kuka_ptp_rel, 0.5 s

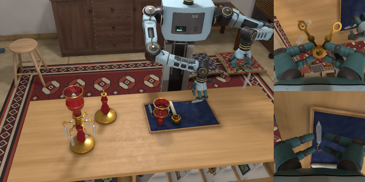R joints 64 3 -91 79 65 -82 61, 412 69 42, 1 2 -100, 96 28 1, 20, tips 19 -18 109, 19 18 109, -19 18 109, -19 -18 109. L joints 57 68 -47 124 -94 107 -43, 396 278 248, 1 1 -100, -5 -100 -1, 22, tips 19 19 109, 19 -19 109, -19 -19 109, -19 19 109. Torso joints 680. Base. Camera 1699 -316 1118, -78 0 -62, 0 100 1

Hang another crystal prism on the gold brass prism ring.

R: PTP_REL {A1 -0.10, A2 -0.02, A3 0.06, A4 -0.14, A5 0.03, A6 -0.05, A7 -0.16}
L: PTP_REL {A1 1.67, A2 0.22, A3 -1.70, A4 -0.05, A5 0.30, A6 -0.09, A7 12.72}
L: GRIP(6.8)
